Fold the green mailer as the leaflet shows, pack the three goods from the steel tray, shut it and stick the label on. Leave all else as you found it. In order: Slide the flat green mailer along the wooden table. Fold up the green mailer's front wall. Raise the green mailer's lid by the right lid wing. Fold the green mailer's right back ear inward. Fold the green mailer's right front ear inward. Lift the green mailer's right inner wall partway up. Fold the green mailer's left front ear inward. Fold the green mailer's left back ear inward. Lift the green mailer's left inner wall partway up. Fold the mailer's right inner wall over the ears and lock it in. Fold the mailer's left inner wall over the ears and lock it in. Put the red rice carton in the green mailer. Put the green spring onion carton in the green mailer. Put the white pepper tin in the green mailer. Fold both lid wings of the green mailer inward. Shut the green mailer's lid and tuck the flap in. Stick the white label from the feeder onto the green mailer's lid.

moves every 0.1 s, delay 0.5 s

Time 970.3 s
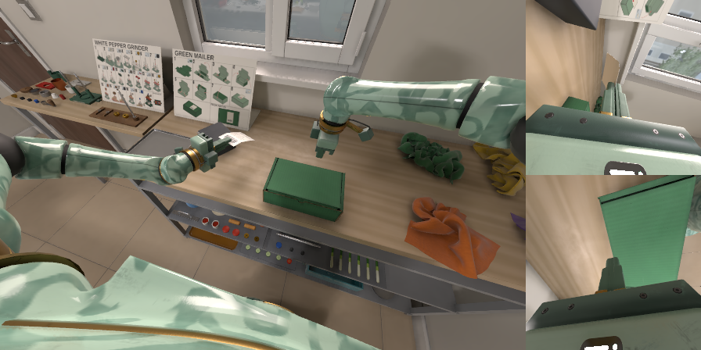C551 R544603352505598517472517406000e582529286 L473604369562516577510401513000e386552301 E517552

L549502470500492500500e555540502
L548502470500491500500e558541494
L548502470500491500500e560539487
L546502470500492500500e559535481
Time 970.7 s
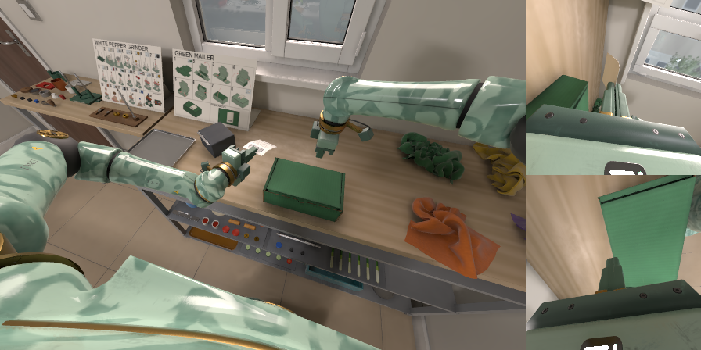C551 R544603352505598517472517406000e582529286 L495604357552517584509401515000e402562310 E517552

L542502473500493499500e554528478
L532501479500495499500e542519481
L521500486500496500500e528511486
L510500493
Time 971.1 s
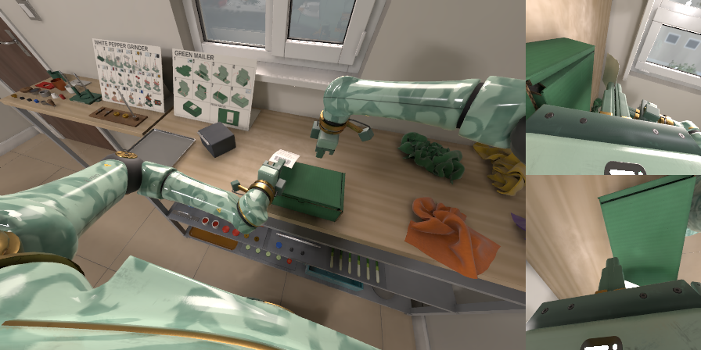C551 R544603352505598516472517406000e582529286 L516605344541518589507402516000e426579311 E517552

hold
L500500499
hold
L500500499
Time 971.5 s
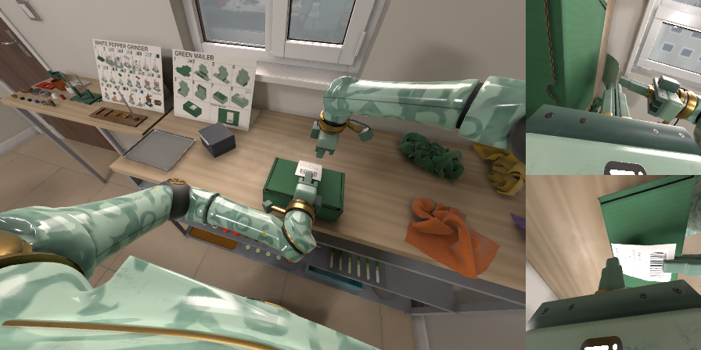C551 R544603352505598517472517406000e582529286 L534606333532518593505402517000e448592303 E517552

R498502499500501500500 L500505495501501500500
R495506499500502500500 L499511492500502500500
R496509498 L499512493
R498512497 L499510497
R499514496 L500509497
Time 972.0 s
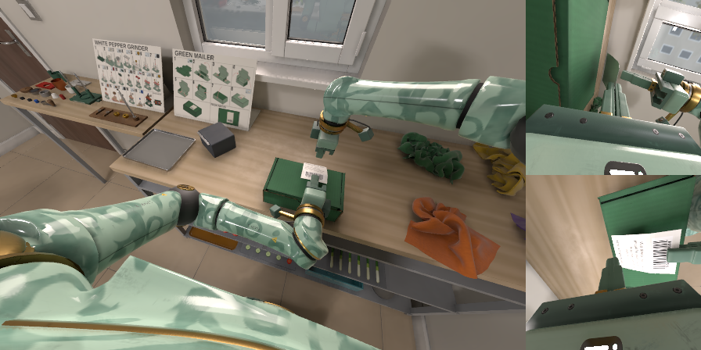C551 R544603352505598517472517406000e582529286 L537607332530518594505402517000e452593301 E517552

R498516495 L499510497
R498516496 L499510497
R498517496 L499508497
R499516497 L499506498
